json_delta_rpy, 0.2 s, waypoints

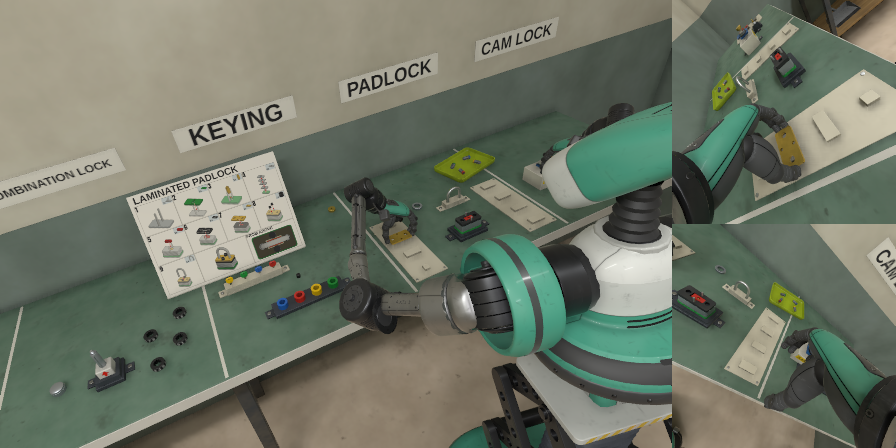R 463 -202 1021, 0 -1 -100, 98 19 0, 82, tips 15 -2 124, 24 95 125, 7 95 125, -10 40 66, -22 39 59. L 546 226 882, 0 0 -100, -20 98 0, 63, tips 15 -7 125, 24 -85 126, 7 -85 125, -9 -40 60, -21 -39 55. Camera -357 510 1701, 78 -9 -62, -22 -97 -13

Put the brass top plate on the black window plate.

{"right": {"position": {"x": 0.2, "y": -0.2, "z": 0.4}, "rotation": {"roll": 0.1, "pitch": 0.0, "yaw": 0.3}, "thumb": {"thumb_x": 0.4, "thumb_y": -0.1, "thumb_z": -0.1}, "index": {"index_x": 0.0, "index_y": 0.2, "index_z": 0.0}, "middle": {"middle_x": 0.0, "middle_y": 0.2, "middle_z": 0.0}, "ring": {"ring_x": -0.1, "ring_y": -0.8, "ring_z": -0.9}, "little": {"little_x": 0.6, "little_y": 0.7, "little_z": -0.8}}, "left": {"position": {"x": -0.6, "y": -0.4, "z": 17.0}, "rotation": {"roll": -0.1, "pitch": -0.3, "yaw": -0.2}, "grip": 0.50, "thumb": {"thumb_x": 0.5, "thumb_y": -17.4, "thumb_z": -1.0}, "index": {"index_x": -0.6, "index_y": 9.4, "index_z": -0.2}, "middle": {"middle_x": -0.3, "middle_y": 9.8, "middle_z": -1.2}, "ring": {"ring_x": -1.0, "ring_y": -0.9, "ring_z": -3.0}, "little": {"little_x": -0.2, "little_y": -1.0, "little_z": -2.9}}}
